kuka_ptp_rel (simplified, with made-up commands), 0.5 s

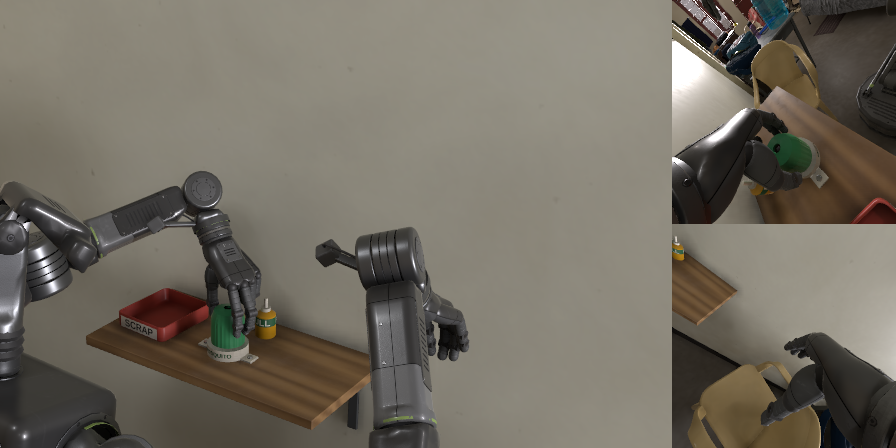R joints 138 79 -80 108 -86 100 -150, 409 -398 229, 0 0 -100, 100 0 0, 96, tips 15 -12 123, 21 106 124, 4 106 125, -13 107 122, -28 104 102. L joints 103 15 -72 43 115 -95 -74, 609 75 63, 0 -1 -100, 29 96 -1, 66, tips 15 -6 125, 24 -87 126, 7 -87 125, -10 -40 66, -22 -39 60. Torso joints 176. Base. Camera -732 -1006 962, 78 50 -38, 56 -83 4

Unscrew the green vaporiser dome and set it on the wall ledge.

L: PTP_REL {A1 -0.37, A2 1.98, A3 0.05, A4 3.83, A5 -0.85, A6 3.10, A7 5.39}
L: GRIP(51.5)
L: SET_thumb({thumb_x 0.5, thumb_y -13.9, thumb_z -1.0})
L: SET_index({index_x 0.0, index_y 7.5, index_z 0.3})
L: SET_middle({middle_x 0.0, middle_y 8.3, middle_z 0.1})
L: SET_little({little_x 0.4, little_y -0.5, little_z -1.1})
